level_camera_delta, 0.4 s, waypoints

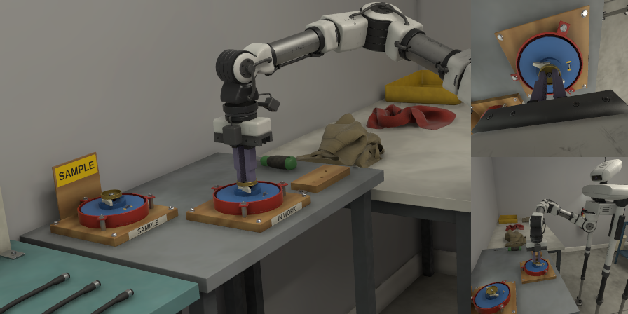R -18 451 1516, 0 100 0, 81 0 -59, 12. Base. Camera 526, -2 26 97, 100 9 0

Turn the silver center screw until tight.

R500499500500413500500 B500500500
